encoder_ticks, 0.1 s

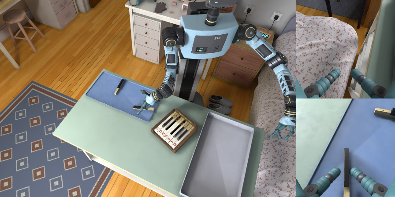R joints -5 -11 15 123 -54 -101 155, 321 -438 77, -12 -68 -72, -99 17 0, 112, tips 19 -88 118, 19 88 118, -19 17 131, -19 -17 131. L joints 38 51 -35 79 -121 48 -90, 663 367 125, 70 -15 -69, -20 -98 1, 112, tips 19 88 119, 19 -88 119, -19 -17 132, -19 17 131. Torso joints 736. Base. Camera 1061 -457 1254, -55 5 -83, 9 100 0
1991,1924,2220,3449,1435,903,3815,112,19,-88,118,19,88,118,-19,17,131,-19,-17,131,2482,2628,1654,2949,670,2590,1027,112,19,88,119,19,-88,119,-19,-17,132,-19,17,131,736,0,0,2048

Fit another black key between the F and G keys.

1989,1922,2225,3442,1435,907,3825,112,19,-88,118,19,89,118,-19,17,132,-19,-17,132,2482,2628,1654,2949,670,2590,1027,112,19,88,119,19,-88,119,-19,-17,131,-19,17,131,736,0,0,2048
